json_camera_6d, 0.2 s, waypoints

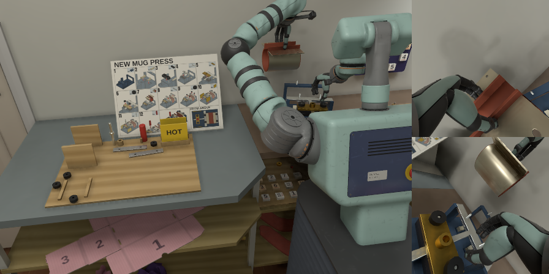R 429 -157 1225, -1 76 64, -32 -61 72, 37, tips 15 16 105, 17 64 105, 3 65 105. L 296 -361 1257, 3 84 54, 12 54 -83, 46, tips 13 -8 104, 18 -66 105, 3 -66 105. Base. Camera 688, -3 -84 -54
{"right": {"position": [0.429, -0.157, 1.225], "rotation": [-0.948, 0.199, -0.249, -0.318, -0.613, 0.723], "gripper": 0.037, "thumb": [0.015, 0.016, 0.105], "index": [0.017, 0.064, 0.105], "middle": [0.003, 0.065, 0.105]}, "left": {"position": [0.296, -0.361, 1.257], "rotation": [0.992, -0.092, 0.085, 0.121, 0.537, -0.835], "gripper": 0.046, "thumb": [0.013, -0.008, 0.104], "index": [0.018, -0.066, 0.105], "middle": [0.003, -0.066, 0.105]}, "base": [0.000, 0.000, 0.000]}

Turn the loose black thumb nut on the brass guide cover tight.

{"right": {"position": [0.448, -0.142, 1.207], "rotation": [-0.936, 0.215, -0.277, -0.351, -0.606, 0.714], "gripper": 0.037, "thumb": [0.013, 0.015, 0.105], "index": [0.017, 0.064, 0.105], "middle": [0.003, 0.066, 0.105]}, "left": {"position": [0.299, -0.362, 1.254], "rotation": [0.992, -0.091, 0.086, 0.121, 0.539, -0.834], "gripper": 0.031, "thumb": [0.013, -0.026, 0.102], "index": [0.018, -0.055, 0.104], "middle": [0.003, -0.060, 0.103]}, "base": [0.000, 0.000, 0.000]}
